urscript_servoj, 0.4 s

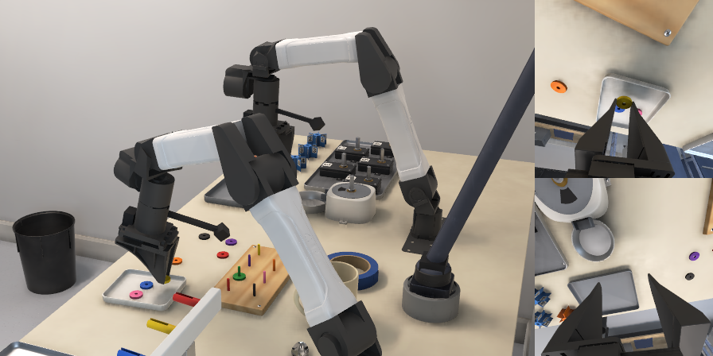R joints 0 22 77 78 89 1, 398 -296 122, 4 2 -100, 2 100 2, 75. L joints 23 40 69 59 97 33, 477 119 36, 23 4 -97, -18 98 0, 24. Camera -148 1164 712, 34 -86 -37, -93 -37 -1
servoj([-0.0002, 0.3896, 1.3487, 1.3628, 1.5508, 0.0187]) # right
rq_move(0) # right
servoj([0.4049, 0.6995, 1.2025, 1.0370, 1.6971, 0.5708]) # left
rq_move(174) # left

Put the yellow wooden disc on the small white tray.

servoj([0.4049, 0.7091, 1.2276, 0.9999, 1.6971, 0.5714]) # left
rq_move(186) # left
